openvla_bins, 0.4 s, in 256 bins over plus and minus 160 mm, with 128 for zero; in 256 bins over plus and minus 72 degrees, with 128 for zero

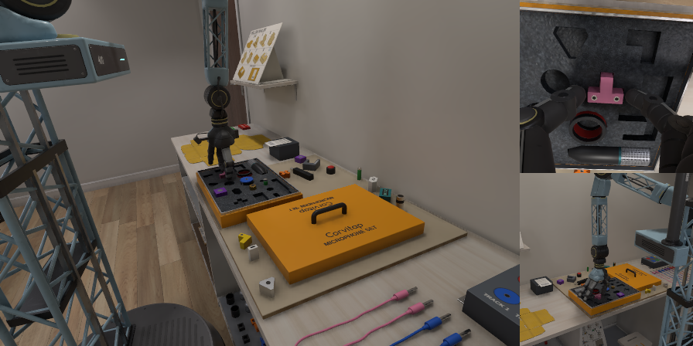R -132 -10 1116, 6 92 39, -38 -34 86, 51, tips 0 -39 176, 30 113 166, 0 35 178, -30 114 166. Base. Camera 1242, -9 -92 -39

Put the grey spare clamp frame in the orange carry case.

138 112 126 128 127 127 110 128 123 128 128 133 124 128 134 128 128 133 124 128 128 128
